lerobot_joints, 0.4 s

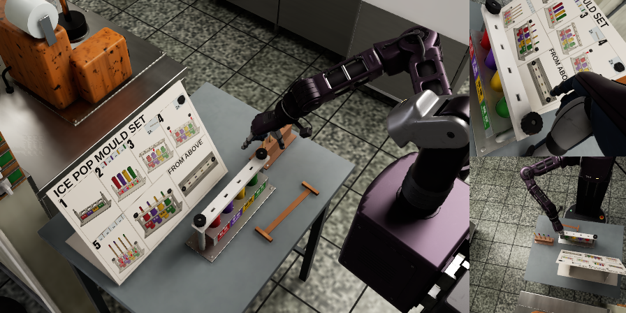R joints 92 56 -116 113 65 -32 26, 474 -137 179, 0 0 -100, 71 70 0, 60, tips 13 -10 103, 13 89 104, 5 37 63, -8 34 56, -18 32 53. Torso joints 759. Base. Camera -35 510 1220, 41 -44 -80, -72 -69 1
{"j1.pos": 92.0, "j2.pos": 55.5, "j3.pos": -116.3, "j4.pos": 112.9, "j5.pos": 64.7, "j6.pos": -31.7, "j7.pos": 25.6, "grip.pos": 75, "thumb_x.pos": 13.1, "thumb_y.pos": -9.9, "thumb_z.pos": 103.2, "index_x.pos": 13.3, "index_y.pos": 89.4, "index_z.pos": 103.7, "middle_x.pos": 5.5, "middle_y.pos": 36.7, "middle_z.pos": 62.6, "ring_x.pos": -8.3, "ring_y.pos": 33.7, "ring_z.pos": 56.3, "little_x.pos": -17.8, "little_y.pos": 32.3, "little_z.pos": 52.7, "t1.pos": 758.7, "forward.pos": 0.0, "left.pos": 0.0, "turn_left.pos": 0.0}

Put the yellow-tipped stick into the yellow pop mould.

{"j1.pos": 94.4, "j2.pos": 58.6, "j3.pos": -116.8, "j4.pos": 109.0, "j5.pos": 80.4, "j6.pos": -30.0, "j7.pos": 15.9, "grip.pos": 42, "thumb_x.pos": 12.7, "thumb_y.pos": 10.3, "thumb_z.pos": 104.7, "index_x.pos": 12.8, "index_y.pos": 69.8, "index_z.pos": 105.3, "middle_x.pos": 5.6, "middle_y.pos": 36.6, "middle_z.pos": 62.3, "ring_x.pos": -8.3, "ring_y.pos": 33.6, "ring_z.pos": 56.0, "little_x.pos": -17.9, "little_y.pos": 32.5, "little_z.pos": 50.6, "t1.pos": 758.7, "forward.pos": 0.0, "left.pos": -0.1, "turn_left.pos": 0.0}
